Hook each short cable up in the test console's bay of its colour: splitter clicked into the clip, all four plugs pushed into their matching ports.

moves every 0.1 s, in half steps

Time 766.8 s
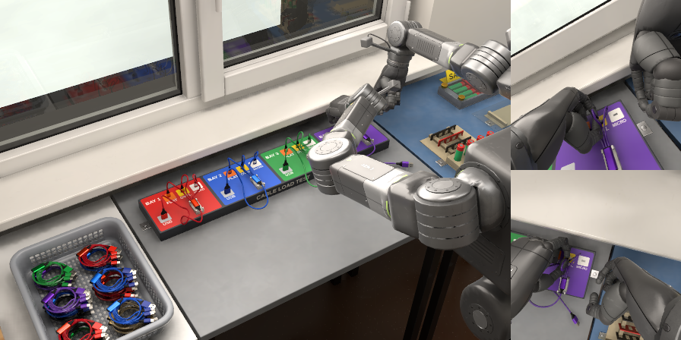C541 R588768616497562422479576561010t518530606i517564608m506543574r490540566l479539559e632701572 L564777616515597520554509416000t517463607i519447609m506455563r490456556l478458551e541723511

L500496498
hold
L500498498t504478485
L500500498t503482489i504517488m500500499r500500499l500500499
L500502498t502486492i502513491m500499498
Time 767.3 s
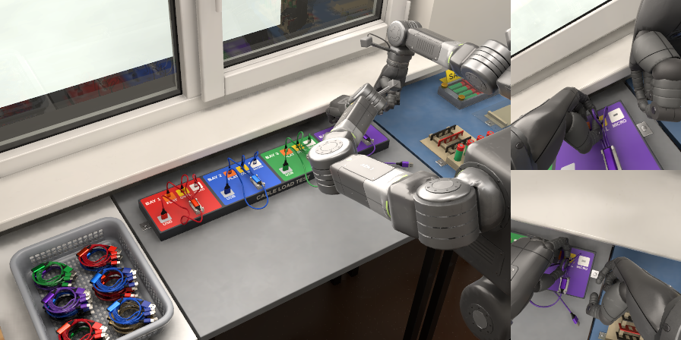C541 R588768616497562422479576561010t518530606i517564608m506543574r490540566l479539559e632701572 L564777616515597521554510416000t517463607i519447609m506455562r490457556l478458551e541723511

L500504498t502488493i502512492m500500499
Lt503486492i503514491
L500504496t503483490i503516489m500500501
Lt503481488i503517487m500500501l500500501
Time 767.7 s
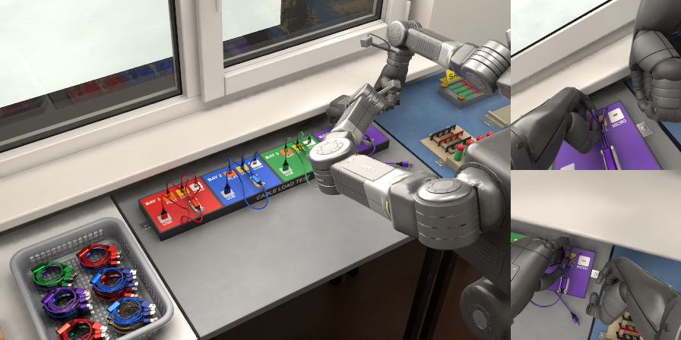C541 R588767616497562422479576562010t518530606i517564608m506543574r490540566l479539559e632701572 L564777616515597521554510416000t517463607i519447609m506455562r490457555l478458550e541723511

Lt503479486i504519485
Lt504477485i505521484
Lt504476484i505522482l501500500
L500502496
L500500496
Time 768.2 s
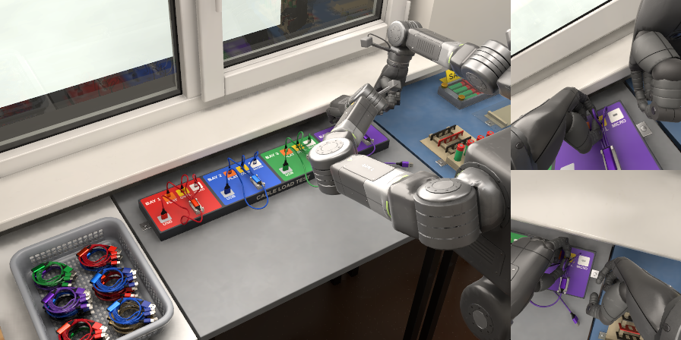C541 R588768616497562422479576561010t518530606i517564608m506543574r490540566l479539559e632701572 L564777616515597521554510416000t517462607i519446609m506455562r490457555l478458551e541723511

L498496496
hold
L500494498
L502494500t504480487i504519486
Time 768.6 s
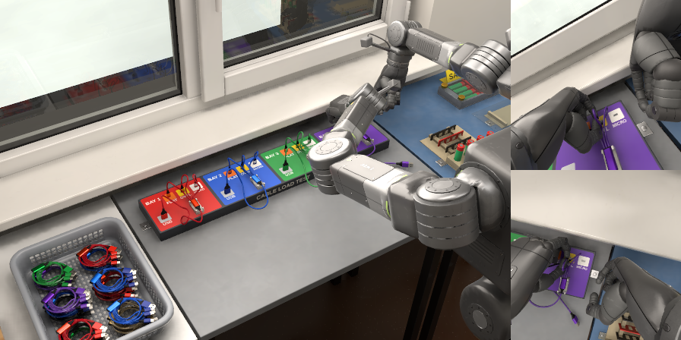C541 R588768616497562422479576561010t518530606i517564608m506543574r490540566l479539559e632701572 L564777616515597520554509416000t517462607i519446609m506455562r490457555l478458551e541723511

L504496500t503484490i503515489m500500499l500500499
Lt502488493i502512492
hold
L500498498t502487492i502513491m500500501
